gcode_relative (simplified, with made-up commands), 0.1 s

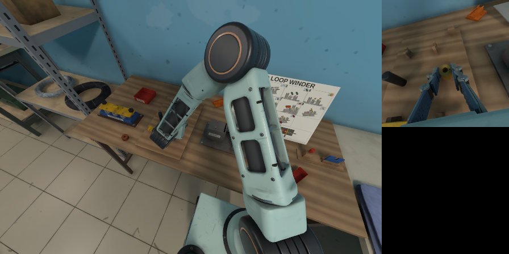R 423 372 38, 76 7 -64, 9 -100 -1, 29. Base. Camera -11 160 642, 56 21 -80, 34 -94 0

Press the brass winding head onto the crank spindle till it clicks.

G91 G1 X0.0 Y0.0 Z9.0 A0.0 B0.0 C0.0 S0.5
